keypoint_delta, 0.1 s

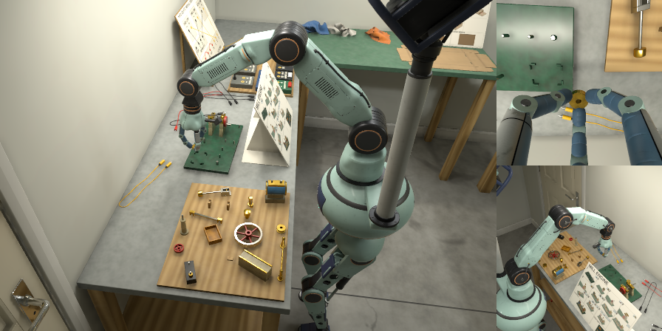R -174 855 1119, -1 100 -1, -61 -2 -80, 18, tips 0 -19 146, 15 9 146, -14 8 146. Base. Camera 1853, 2 65 76, 100 -3 0

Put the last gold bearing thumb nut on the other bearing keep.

R518494557489500493514500512t500509496i490494495m510493494 B500500500
